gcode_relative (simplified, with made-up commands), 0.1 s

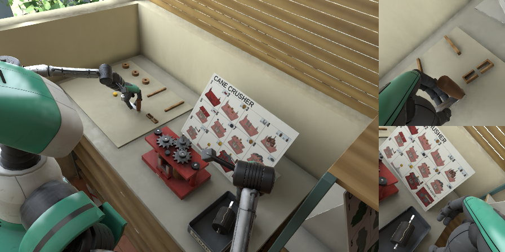R 430 -376 259, -1 0 -100, 98 18 -1, 44, tips 15 17 124, 23 76 126, 6 77 126, -10 40 66, -21 39 59. L 603 287 49, -1 -1 -100, -99 11 1, 11, tips 16 -36 123, 23 -62 125, 6 -61 125, -10 -43 56, -22 -42 51. Base. Camera 9 -489 846, 59 44 -68, 66 -74 9

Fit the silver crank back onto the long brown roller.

T1 G91 G1 X0.0 Y0.0 Z0.0 A0.0 B0.0 C0.0 S44.6
T2 G91 G1 X0.0 Y0.0 Z0.0 A0.0 B0.0 C0.0 S0.0
